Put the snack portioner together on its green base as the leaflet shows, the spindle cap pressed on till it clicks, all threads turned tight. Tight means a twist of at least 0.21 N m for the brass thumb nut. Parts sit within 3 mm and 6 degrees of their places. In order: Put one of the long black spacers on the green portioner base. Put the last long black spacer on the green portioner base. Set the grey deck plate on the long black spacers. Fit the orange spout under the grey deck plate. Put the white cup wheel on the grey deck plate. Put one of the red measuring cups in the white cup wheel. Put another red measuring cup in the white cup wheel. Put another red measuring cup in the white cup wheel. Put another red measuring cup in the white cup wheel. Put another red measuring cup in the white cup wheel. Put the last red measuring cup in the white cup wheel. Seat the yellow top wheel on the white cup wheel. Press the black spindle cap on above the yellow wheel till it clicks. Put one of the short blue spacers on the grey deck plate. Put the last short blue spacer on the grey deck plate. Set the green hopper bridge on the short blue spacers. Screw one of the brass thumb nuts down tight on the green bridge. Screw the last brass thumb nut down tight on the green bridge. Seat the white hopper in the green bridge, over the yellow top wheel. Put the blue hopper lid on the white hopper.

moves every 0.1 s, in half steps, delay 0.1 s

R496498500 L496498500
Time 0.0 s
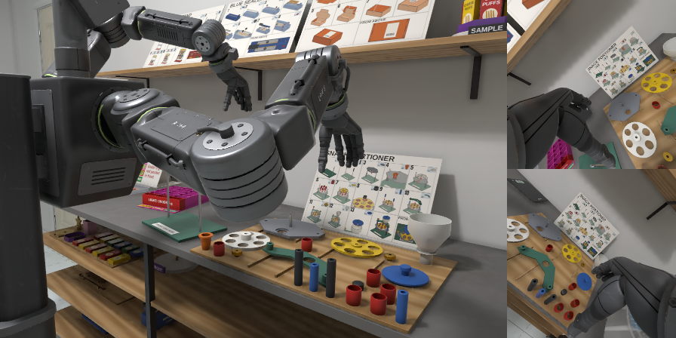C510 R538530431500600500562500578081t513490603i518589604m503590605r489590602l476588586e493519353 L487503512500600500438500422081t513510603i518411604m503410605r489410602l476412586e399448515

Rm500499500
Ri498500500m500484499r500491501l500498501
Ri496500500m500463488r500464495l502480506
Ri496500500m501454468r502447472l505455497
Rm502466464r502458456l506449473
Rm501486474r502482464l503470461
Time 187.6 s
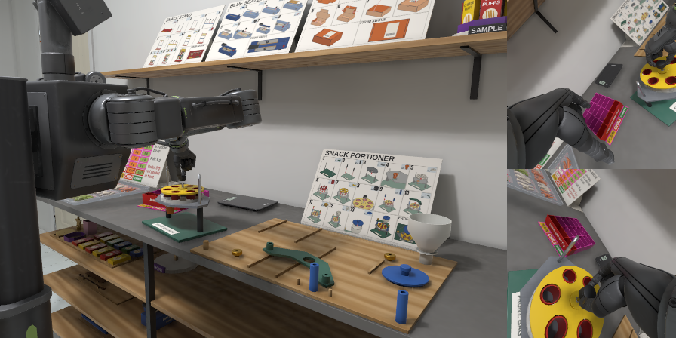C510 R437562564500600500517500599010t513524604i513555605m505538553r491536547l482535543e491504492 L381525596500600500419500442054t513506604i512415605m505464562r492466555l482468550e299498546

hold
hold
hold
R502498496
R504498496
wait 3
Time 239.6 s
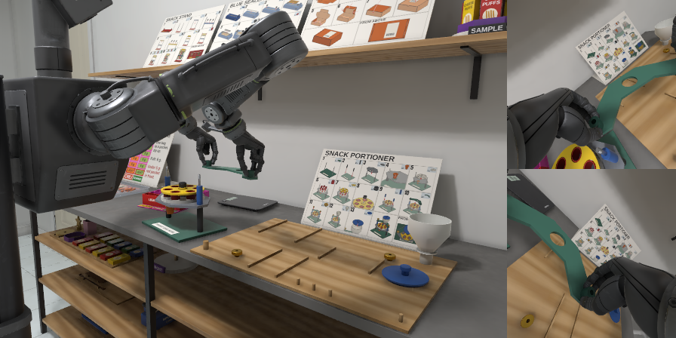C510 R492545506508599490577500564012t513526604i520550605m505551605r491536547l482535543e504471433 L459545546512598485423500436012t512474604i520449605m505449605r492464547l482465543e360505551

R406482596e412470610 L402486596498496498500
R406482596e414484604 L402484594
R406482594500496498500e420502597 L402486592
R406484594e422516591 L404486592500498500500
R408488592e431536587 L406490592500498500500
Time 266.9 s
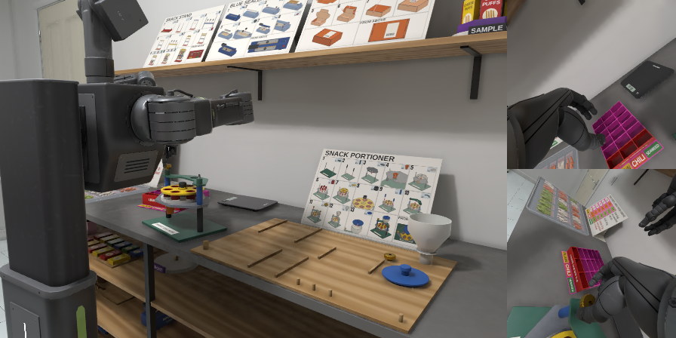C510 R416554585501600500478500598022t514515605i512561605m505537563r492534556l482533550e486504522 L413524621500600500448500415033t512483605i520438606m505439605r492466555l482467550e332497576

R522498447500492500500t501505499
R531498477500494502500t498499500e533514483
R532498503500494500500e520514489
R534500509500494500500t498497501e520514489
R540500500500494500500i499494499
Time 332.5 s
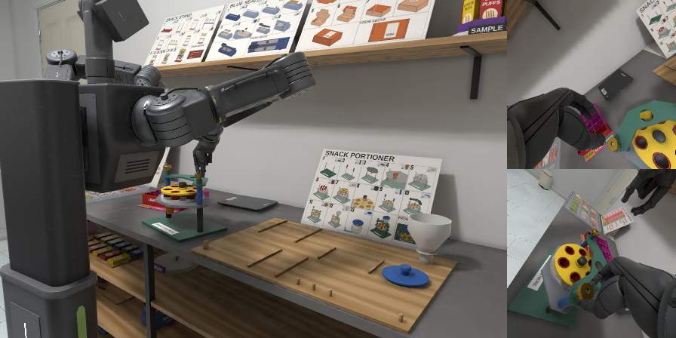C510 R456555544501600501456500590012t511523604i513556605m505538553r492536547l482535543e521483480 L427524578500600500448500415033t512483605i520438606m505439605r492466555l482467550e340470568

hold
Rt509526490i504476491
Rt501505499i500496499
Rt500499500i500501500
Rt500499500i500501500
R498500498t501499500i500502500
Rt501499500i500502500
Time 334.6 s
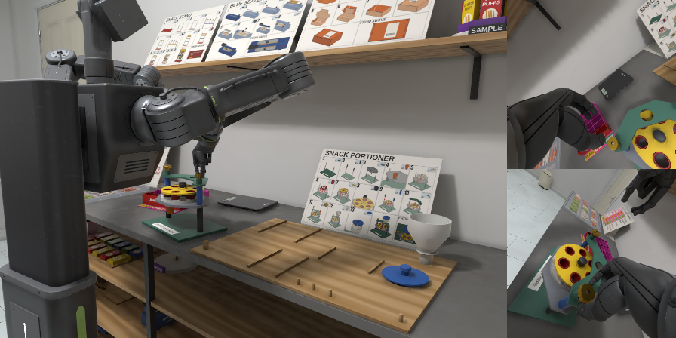C510 R456555544501600500456500590023t512515604i512563605m505537562r492534555l482533550e521483480 L427524578500600500448500415033t512483605i520438606m505439605r492466555l482467550e340470568

R494500496500464500500
R496500496500454500500
R496498498500452500500
R498498498500452500500
R498498498500452500500
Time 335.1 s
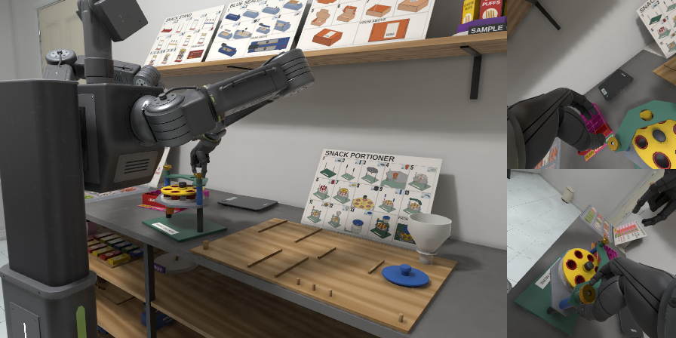C510 R455555544501600500434500575023t512515604i512563605m505537562r492534555l482533550e520482480 L427524578500600500448500415033t512483605i520438606m505439605r492466555l482467550e340470568

R498498498500450500500
R498498496500450500500
R498498496500450500500
R498500496500452500500
R498500498500452500500
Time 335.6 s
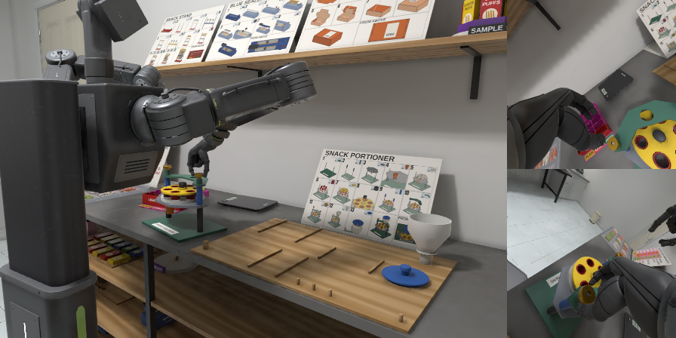C510 R455555543501600500411501546023t512515604i512563605m505537562r492534555l482533550e523491481 L427524578500600500448500415033t512483605i520438606m505439605r492466555l482467550e340470568

R498500498500452500500e497532524
R498498498500450502500
R498498498500450502500
R498500498500452500500
R498500498500452500500
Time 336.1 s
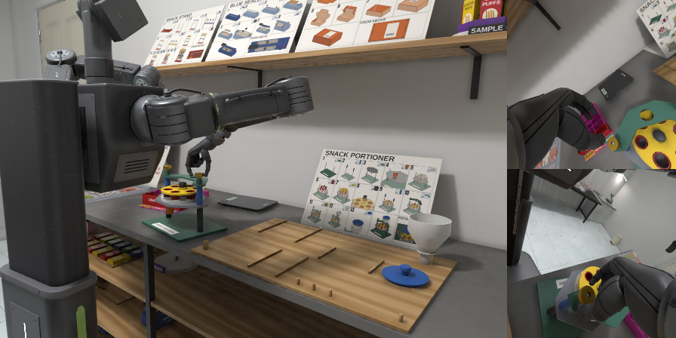C510 R455555543500600500401500512023t512515604i512563605m505537562r492534555l482533550e522498486 L427524578500600500448500415033t512483605i520438606m505439605r492466555l482467550e340470568

R498498496500452500500e483512535
R498498496500458500500
R498498498500472500500
hold
hold
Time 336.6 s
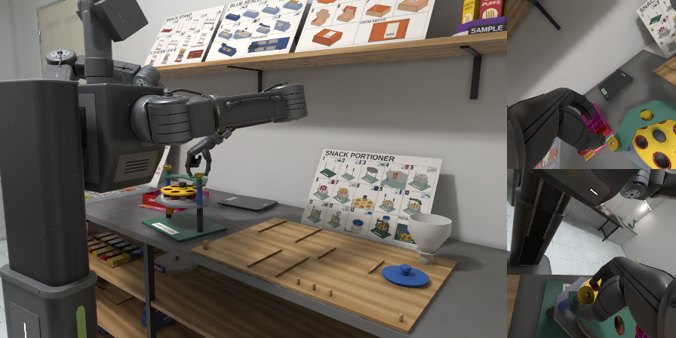C510 R454555543500600500402500482023t512515604i512563605m505537562r492534555l482533550e519500491 L427524578500600500448500415033t512483605i520438606m505439605r492466555l482467550e340470568

hold
R504502496t500501500i500499500
R508504496t500505500i500495500
hold
Ri500495500
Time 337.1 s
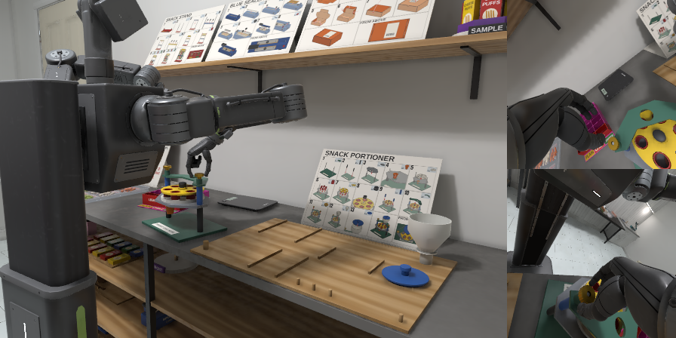C510 R455556543500600500402500482018t512518604i512560605m505537562r492534555l482533550e520500491 L427524578500600500448500415033t512483605i520438606m505439605r492466555l482467550e340470568

Rt500504500i500495500
Ri501500500
Rt501507499i501492498
R500498498500502500500t503523493i504476492m500500498r500500498l501500499
R500498498500514500500t504536483i506464481m500500497l501500498
R500498498500528500500t505539480i507462478r500500498
R500498498500540500500t505539479i506462477m500500497r500500498l500500498
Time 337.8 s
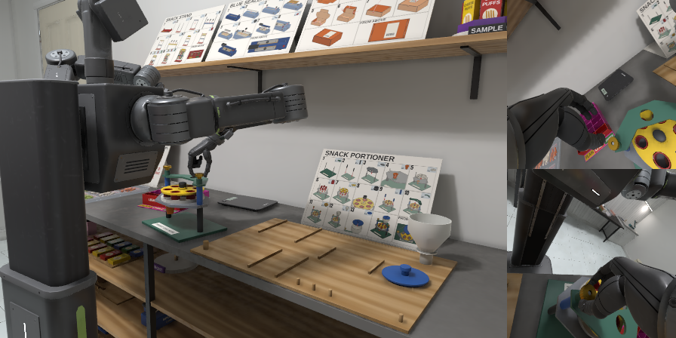C510 R455556543500600500401500489012t513522604i514556605m505537559r492534553l482533548e521500489 L427524578500600500448500415033t512483605i520438606m505439605r492466555l482467550e340470568

R500498500500540500500t505538480r500500498l500500498
R500498502500530500500t506538480m500500497r500500498
Rr500500498l500500498
hold
Rt509538480m500500498r500500498l500501498
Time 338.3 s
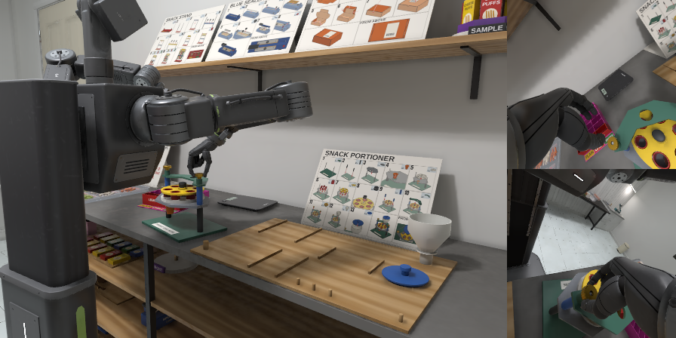C510 R455556543500600499400500507011t509523604i515557605m505537556r492534550l482533545e522499486 L427524578500600500448500415033t512483605i520438606m505439605r492466555l482467550e340470568

hold
Rt510538480m500500498r499501498
R498498504502506500500e498490500
R498498504502514498500
R500498502502520498500i506462478m500501499r500501499l500501499
R500498502500524500500
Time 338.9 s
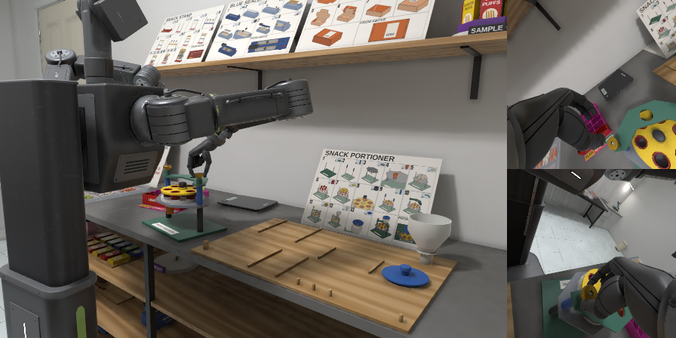C510 R455556543501600500401501513012t510523604i515556605m505537553r491535548l482534543e522497485 L427524578500600500448500415033t512483605i520438606m505439605r492466555l482467550e340470568

R500498504500526500500
R500498504500526500500t512538479r500501499
R500498504502524500500
R500498504502518500500
R500498506502514500500
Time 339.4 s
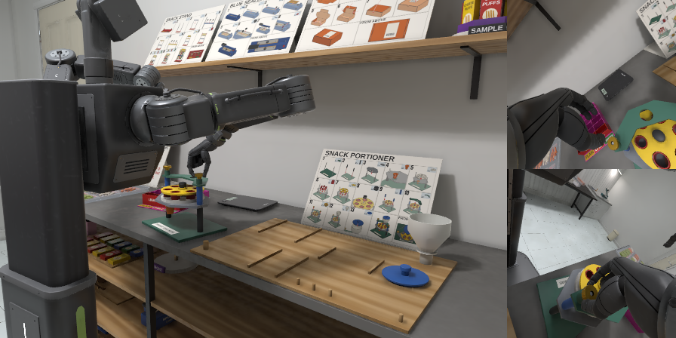C510 R455556542500600500404500528012t509523604i515556605m505538553r492536547l482535543e523495482 L427524578500600500448500415033t512483605i520438606m505439605r492466555l482467550e340470569

R500500500500498500500
hold
Rt514538479
hold
hold
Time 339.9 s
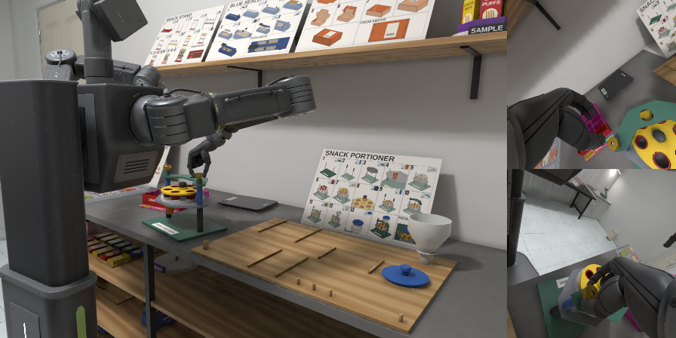C510 R455556542500600499404500526001t521532601i514553604m505538553r492536547l482535543e523496482 L427524578500600500448500415033t512483605i520438606m505439605r492466555l482467550e340470569

R502498506502510500500t497529483i506464478
R510500506500518500500t494507498i506472482
R514498503500526500500t494504500
R514496501502524500500t495505498
Rt494506497
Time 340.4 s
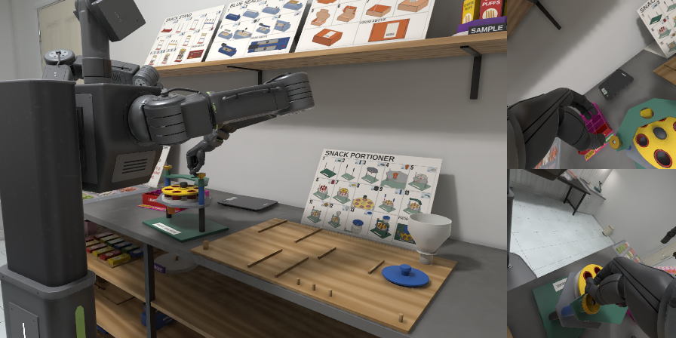C510 R454556542500600499407500538000t523553592i515541601m505538553r492536547l482535543e523494482 L427524578500600500448500415033t512483605i520438606m505439605r492466555l482467550e340470569

Ri506474481
hold
Rt493502499i505478485m500501499r500501499l500501499
R504500498500500500500t493495504i503485491m500501498r500501498
Rt492488507i501492495l500501498
Rt491481510i499500499m500501498r500501498
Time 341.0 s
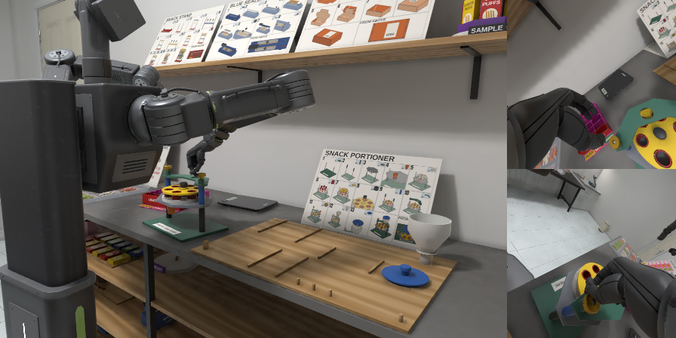C510 R453556542500600499408500540000t523551594i515541601m505539551r492537546l481536542e523494481 L427524578500600500448500415033t512483605i520438606m505439605r492466555l482467550e340470569

Rt491477511i498508502m500500499
Rm500499502r500499502l500499502
Rt492482506m500498504r500499503l501498503
R500500498t494498499i501491496m500498505r500498505l501498504
Rt496515490i504476487
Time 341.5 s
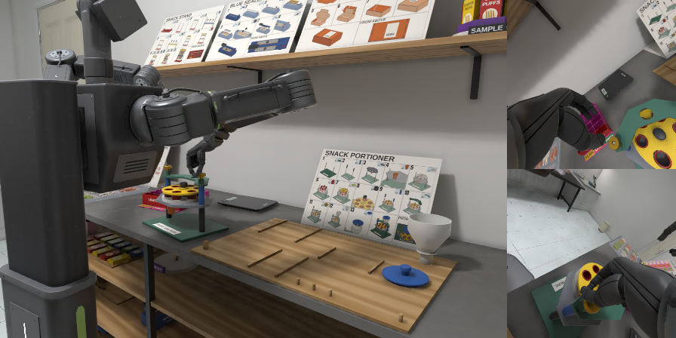C510 R453556542500600499408500540000t520536602i514548603m505537553r492536547l482535543e523493481 L427524578500600500448500415033t512483605i520438606m505439605r492466555l482467550e340470569

Rt499526482i506470479m500500501r499500501l500500501
Ri506474481m500501499r499501499l500501499
Rt497522486i505474482m500501498r500501498
hold
Rt496512492l500500499
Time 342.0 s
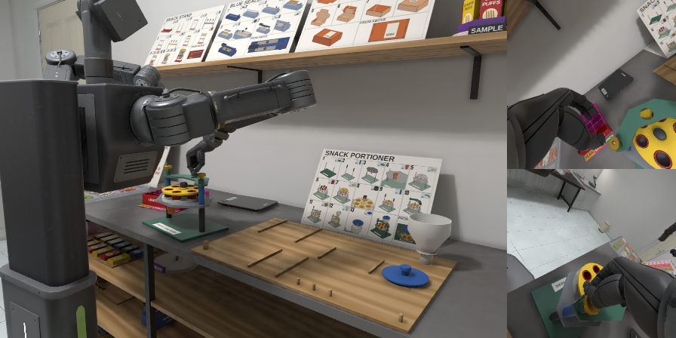C510 R453556542500600499408500540000t523549595i516537599m506538554r491536548l482535544e523493482 L427524578500600500448500415033t512483605i520438606m505439605r492466555l482467550e340470568

Rm500500499r500500499
Rt496509494i503482486m499500500
Rt494495503i500497496m500500502r500500501l500500501
Rt494475510i497519503m500499506r500499503l500499503
Rt493465511i495528505m500499508r500498507l500498504
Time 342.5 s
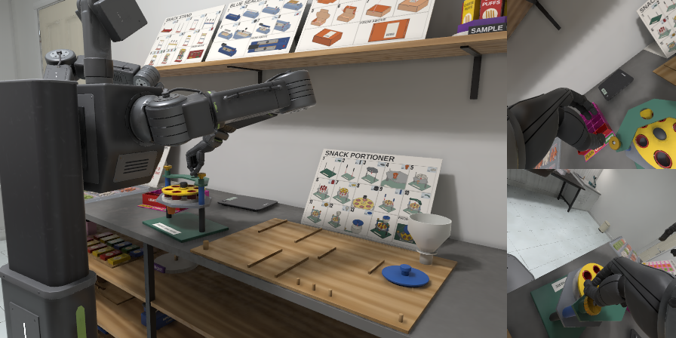C510 R453556542500600499408500540000t523547596i515539599m505538554r492536548l481535544e523493481 L427524578500600500448500415033t512483605i520438606m505439605r492466555l482467550e340470568

Rt493466509i496526505
Rt495479502m500500504
Rt495493499r500500502l501500501
Rt497499499i500500501l501500501
Rt498502499l501500501
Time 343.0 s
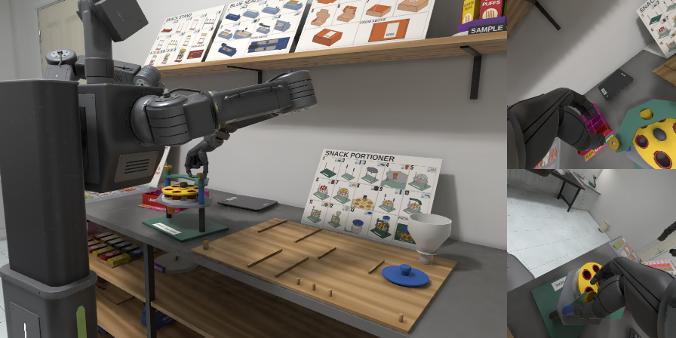C510 R454556542500600499408500540027t514512605i511566604m505536562r492534555l482533548e523493481 L427524578500600500448500415033t512483605i520438606m505439605r492466555l482467550e340470568

Rl500500501
Ri501499500l500500501
Rt500501500i501499500l500500502
hold
Ri500499500
Rt499501500i500499500
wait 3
R500498498500494500500
R502498500500480500500
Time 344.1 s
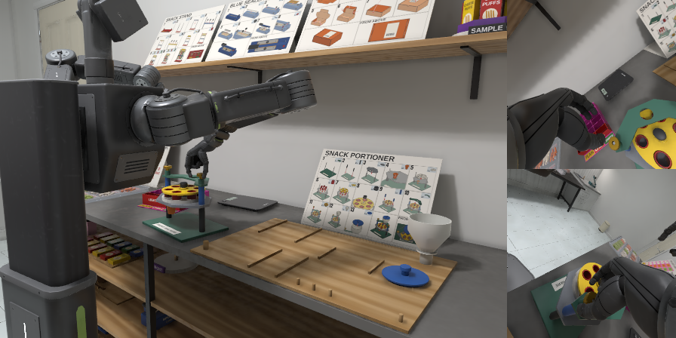C510 R454556542500600499408500538023t512515605i512564605m505537563r492534555l482533550e523493481 L427524578500600500448500415033t512483605i520438606m505439605r492466555l482467550e340470568

R504498502500466500500
R504498504502458502500
R502498504502456502500
R500498502502456500500
R500496502500456500500e489514528
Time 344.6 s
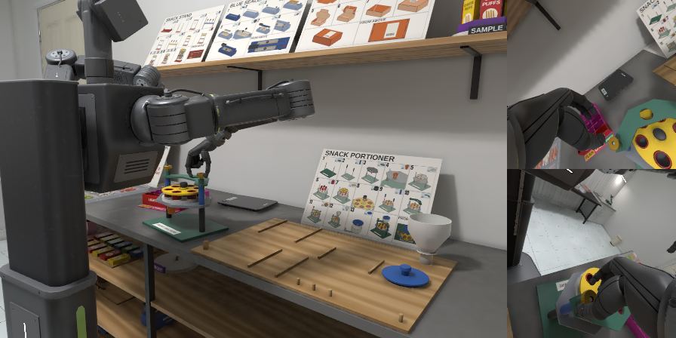C510 R455556543499600500401500512024t514514605i512564605m505537563r492534555l482533550e523499485 L427524578500600500448500415033t512483605i520438606m505439605r492466555l482467550e340470568

R502496502500456500500
R502496502500456500500t498502499
R502498502500456500500t498503499
R500498502500456500500
R500496502502456500500e481504533
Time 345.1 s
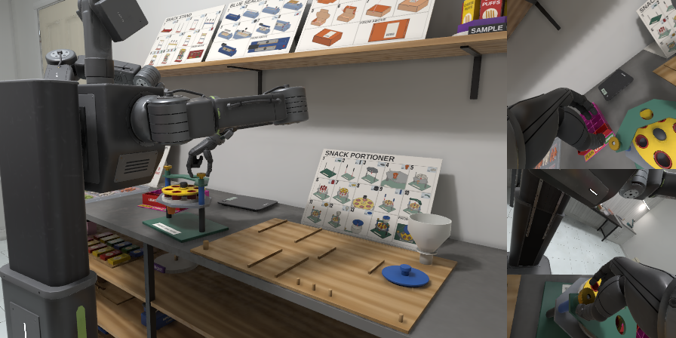C510 R456555543499600500402499480024t513514604i512564605m505537563r492534555l482533550e520502491 L427524578500600500448500415033t512483605i520438606m505439605r492466555l482467550e340470568

R500496500502464498500
R500498500500478498500t499503500
R500498498500490498500
Rt500502500
hold
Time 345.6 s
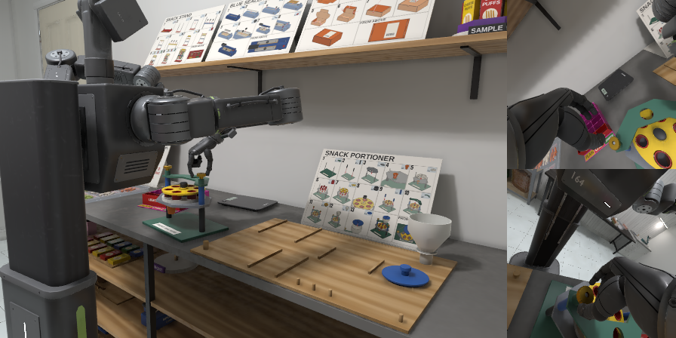C510 R456555544500600500407500464023t512515604i512564605m505537563r492534555l482533550e518502495 L427524578500600500448500415033t512483605i520438606m505439605r492466555l482467550e340470568

hold
R502502498t500501500i500498500
R504504498t501500500i500495500
R504504498
Ri500495500
Ri500495500
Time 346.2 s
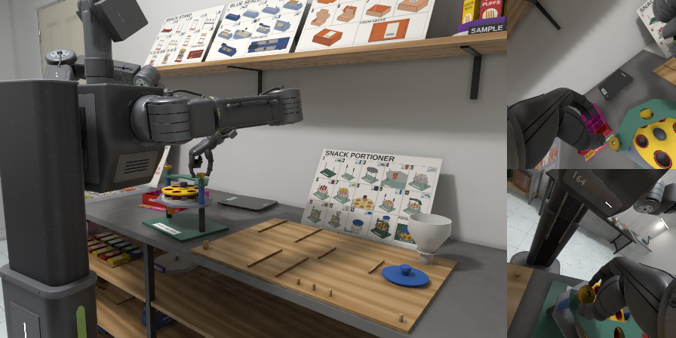C510 R456556544500600500407500464020t513515604i512560605m505537563r492534555l482533550e518502494 L427524578500600500448500415033t512483605i520438606m505439605r492466555l482467550e340470568

Ri500495500
R500500498i500495500
R500500498500502500500t500505500i501495499
R500500498500514500500t501519496i503483494m500500498r500500498l500500498
R502500498500528500500t503532489i506470486m500500497
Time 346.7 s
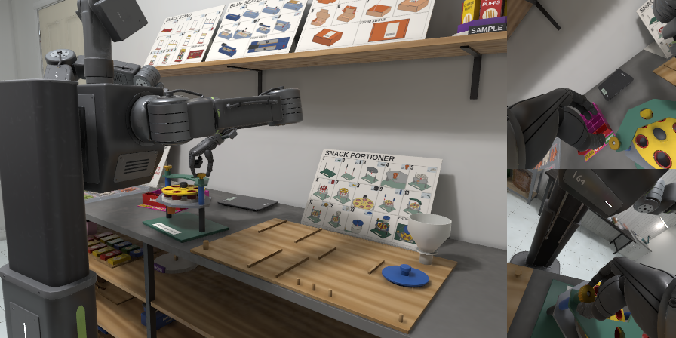C510 R456556544500600500405500468015t512519604i513555605m505537561r492534554l482533549e518502494 L427524578500600500448500415033t512483605i520438606m505439605r492466555l482467550e340470568

R502498498500540500500t505540481i508463477r500500497l501500498
R502498498500542500500m500500497l501500498
R500498498500530502500t507540480i508462476r500500498
Rt510540480m500500497r500500498l500500498
Rr500500498l500500498
